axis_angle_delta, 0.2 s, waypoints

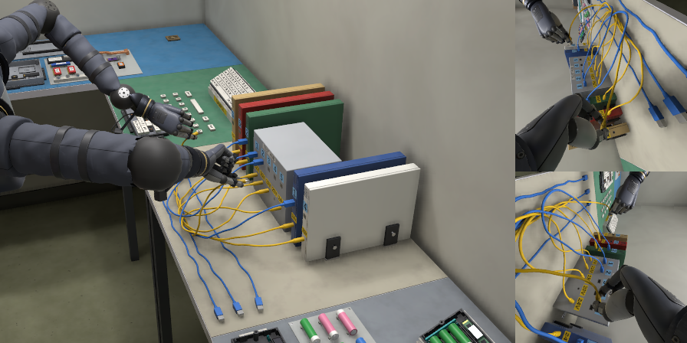R 605 -78 160, 79 -15 -60, 20 98 3, 0, tips 15 37 124, 16 57 127, 6 44 65, -10 42 58, -22 41 53. L 588 292 110, 78 23 -58, -30 95 -4, 0, tips 15 -39 124, 16 -60 125, 7 -45 63, -10 -43 56, -22 -42 51. Base. Camera 167 -1375 983, 31 81 -50, 94 -35 1

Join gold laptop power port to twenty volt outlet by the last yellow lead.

right position: 2.0 2.7 -1.4; rotation: -0.08 0.18 0.98 8.2; thumb: 0.1 1.3 -0.4; index: 0.2 -1.4 -0.5; middle: 0.0 0.1 -0.2; ring: 0.0 0.0 -0.1; little: 0.0 0.0 -0.1
left position: 0.4 0.0 -0.1; rotation: 0.00 0.01 -1.00 1.5; gripper: 0.0; thumb: 0.0 -0.5 -0.1; index: 0.1 0.5 -0.1; middle: 0.0 0.0 0.2; ring: 0.0 0.1 0.1; little: 0.1 0.1 0.1
base: 0.0 0.0 0.0
